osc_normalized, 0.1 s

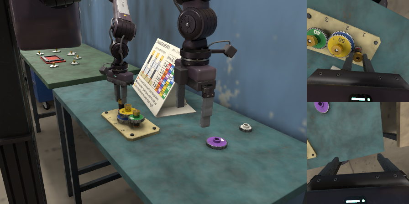R 330 -438 1090, 0 0 -100, 0 -100 0, 110. L 289 61 944, 0 0 -100, -45 90 0, 26. Base. Camera 15 -965 1362, 35 86 -38, 93 -38 0

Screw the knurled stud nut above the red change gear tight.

[0.000, 0.000, 0.000, 0.000, 0.000, 0.000, -1.00, -0.001, -0.005, 0.000, 0.000, 0.001, -0.355, 0.99, 0.000, 0.000, 0.000]
